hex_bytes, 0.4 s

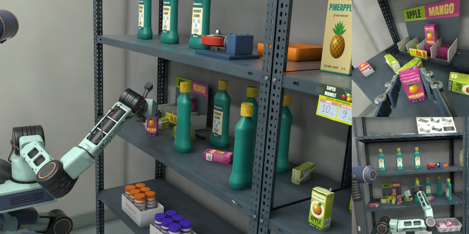R -82 442 1708, 20 39 90, 98 -1 -21, 45. Base. Camera 532, 1 25 97, 100 -3 0

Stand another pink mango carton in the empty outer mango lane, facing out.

8748117F37E37FF80BB00800800800
